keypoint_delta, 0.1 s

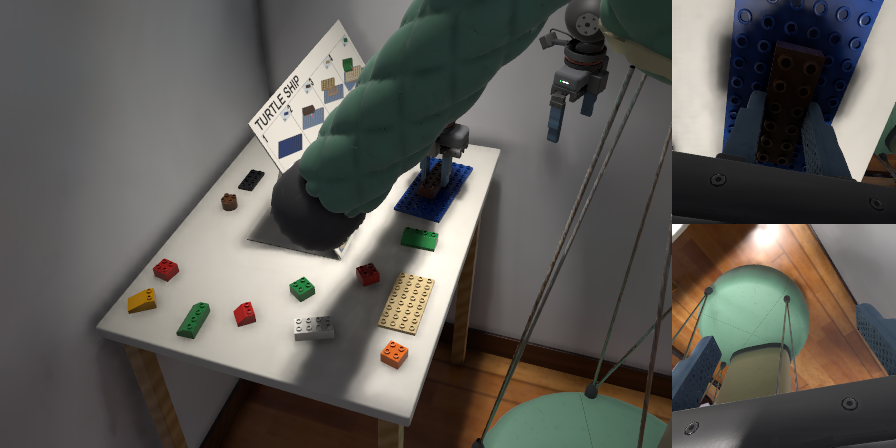R 406 696 1093, 0 100 0, 70 0 71, 110. L 159 815 1099, 0 100 0, 88 0 -48, 30. Base. Camera 1548, -3 65 76, 100 5 0

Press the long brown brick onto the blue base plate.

R500500500 L501503501473501514526501485 B500500500
